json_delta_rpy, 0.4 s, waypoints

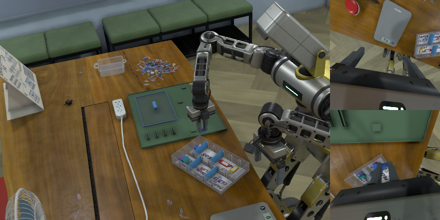R 387 -235 84, -1 0 -100, -100 -4 1, 18. L 397 282 280, 0 0 -100, 0 -100 0, 110. Base. Camera 979 1120 1238, -25 -78 -57, -92 37 -10

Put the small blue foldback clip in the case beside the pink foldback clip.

{"right": {"position": {"x": 57.9, "y": 136.5, "z": -10.2}, "rotation": {"roll": 0.1, "pitch": -0.2, "yaw": 15.1}, "grip": 0.00}, "left": {"position": {"x": 0.2, "y": -0.1, "z": 0.0}}, "base": {"forward": -0.1, "left": 0.0, "turn_left": 0.0}}
